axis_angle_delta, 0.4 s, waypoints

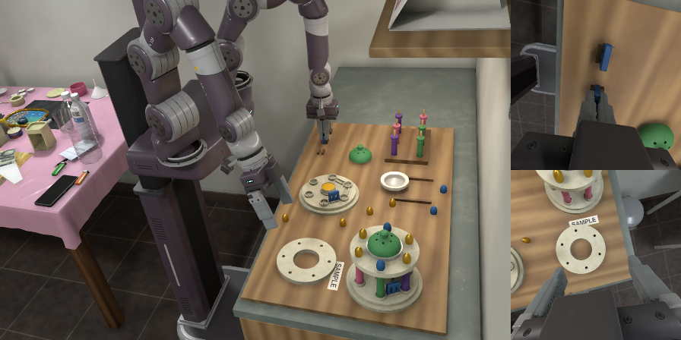R 348 -305 197, 37 -15 -92, -7 -99 13, 94. L 324 251 44, 0 0 -100, 100 0 0, 7. Base. Camera 673 -1109 944, -34 74 -58, 94 31 -14

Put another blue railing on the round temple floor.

right position: 0.0 0.0 0.0
left position: 0.2 -0.4 2.1; rotation: 0.00 0.12 -0.99 0.5; gripper: 0.0
base: 0.0 0.0 0.0
